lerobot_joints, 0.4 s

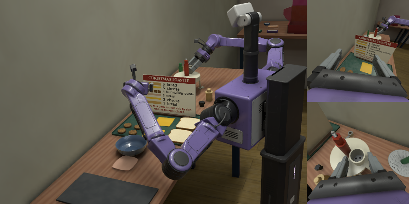R joints 132 68 55 95 120 63 -61, 583 -269 146, 41 64 -64, 84 -54 0, 58. L joints 145 107 71 124 112 69 -55, 429 303 265, 60 -75 -27, -80 -59 -13, 94. Torso joints 608. Base. Camera -663 1327 844, 64 -65 -41, -73 -67 -9
{"right_j1.pos": 132.4, "right_j2.pos": 68.1, "right_j3.pos": 55.1, "right_j4.pos": 94.9, "right_j5.pos": 120.3, "right_j6.pos": 63.5, "right_j7.pos": -61.2, "right_grip.pos": 62, "left_j1.pos": 145.2, "left_j2.pos": 107.2, "left_j3.pos": 70.6, "left_j4.pos": 123.6, "left_j5.pos": 112.4, "left_j6.pos": 69.3, "left_j7.pos": -54.7, "left_grip.pos": 100, "t1.pos": 608.2, "forward.pos": 0.0, "left.pos": 0.0, "turn_left.pos": 0.0}

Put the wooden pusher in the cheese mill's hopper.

{"right_j1.pos": 133.5, "right_j2.pos": 69.3, "right_j3.pos": 55.0, "right_j4.pos": 95.3, "right_j5.pos": 119.4, "right_j6.pos": 65.1, "right_j7.pos": -61.6, "right_grip.pos": 62, "left_j1.pos": 145.2, "left_j2.pos": 107.2, "left_j3.pos": 70.7, "left_j4.pos": 123.6, "left_j5.pos": 112.3, "left_j6.pos": 69.3, "left_j7.pos": -54.6, "left_grip.pos": 100, "t1.pos": 608.2, "forward.pos": 0.0, "left.pos": 0.0, "turn_left.pos": 0.0}
